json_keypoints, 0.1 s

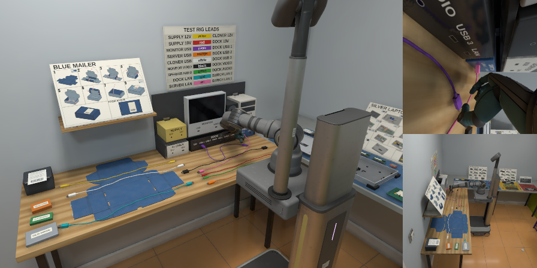R 560 -186 26, -44 -36 -82, 63 -77 0, 14, tips 14 20 90, 14 59 92, 5 36 62. Base. Camera -619 847 753, 79 -47 -40, -52 -86 -1
{"arm": {"points": [613.6, -142.2, 123.9, 549.4, -172.7, 25.7, 571.3, -199.3, 25.7], "thumb": [13.8, 20.5, 90.4], "index": [14.1, 58.7, 91.8], "middle": [5.4, 36.4, 62.0]}, "base": [0.0, 0.0, 0.000]}

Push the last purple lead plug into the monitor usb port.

{"arm": {"points": [610.4, -145.6, 109.5, 545.7, -175.1, 11.3, 567.0, -201.9, 11.3], "thumb": [13.3, 20.5, 90.4], "middle": [5.4, 37.0, 61.3]}, "base": [0.0, 0.2, 0.000]}
